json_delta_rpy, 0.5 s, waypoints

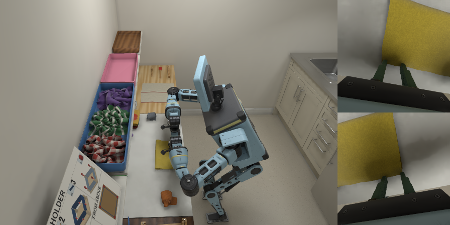R 395 -74 24, -1 1 -100, -1 -100 -1, 36. L 400 129 22, -1 0 -100, -1 -100 0, 36. Base. Camera 518 1239 1348, -5 -78 -62, -100 5 2

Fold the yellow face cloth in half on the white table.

{"right": {"position": {"x": 0.4, "y": 0.5, "z": -5.4}}, "left": {"position": {"x": -0.5, "y": 0.9, "z": -6.3}}, "base": {"forward": -0.1, "left": 0.1, "turn_left": 0.0}}
